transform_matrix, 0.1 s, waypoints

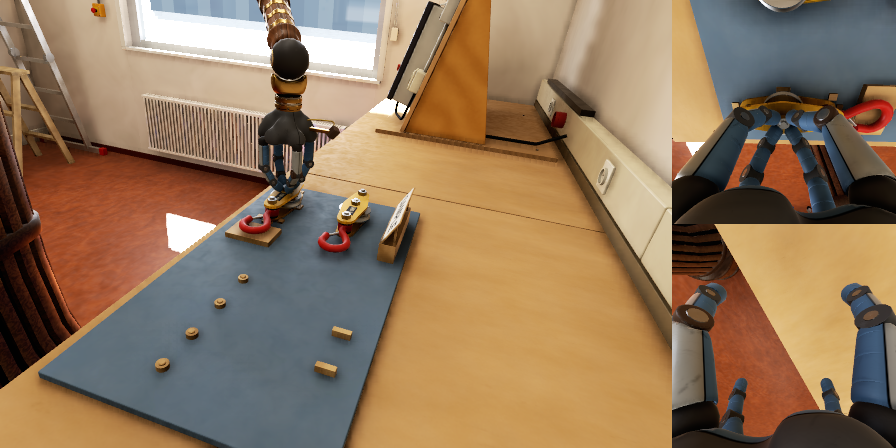R 353 -669 1253, 1 -1 -100, 17 -99 1, 195, tips 0 -110 179, 109 0 179, 0 109 179, -109 0 179. L 545 293 1030, 0 0 -100, 60 -80 0, 14, tips 0 17 179, 18 -2 179, 0 -16 179, -16 -1 179. Base. Camera 770 -603 1416, -9 88 -47, 99 15 8
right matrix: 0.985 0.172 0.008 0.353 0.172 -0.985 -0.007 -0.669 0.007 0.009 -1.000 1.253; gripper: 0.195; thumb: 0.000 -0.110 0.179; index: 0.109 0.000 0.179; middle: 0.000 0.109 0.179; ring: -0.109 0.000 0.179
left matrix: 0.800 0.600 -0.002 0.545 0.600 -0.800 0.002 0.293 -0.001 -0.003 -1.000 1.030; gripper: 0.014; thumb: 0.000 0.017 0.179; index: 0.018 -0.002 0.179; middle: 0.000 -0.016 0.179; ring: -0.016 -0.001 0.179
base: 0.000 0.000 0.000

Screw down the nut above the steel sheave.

right matrix: 0.985 0.172 0.009 0.353 0.172 -0.985 -0.007 -0.669 0.008 0.008 -1.000 1.253
left matrix: 0.973 0.231 0.002 0.547 0.231 -0.973 -0.005 0.292 0.000 0.005 -1.000 1.031; gripper: 0.000; thumb: 0.000 0.007 0.173; index: 0.001 0.004 0.170; middle: -0.001 0.001 0.169; ring: 0.000 0.001 0.170
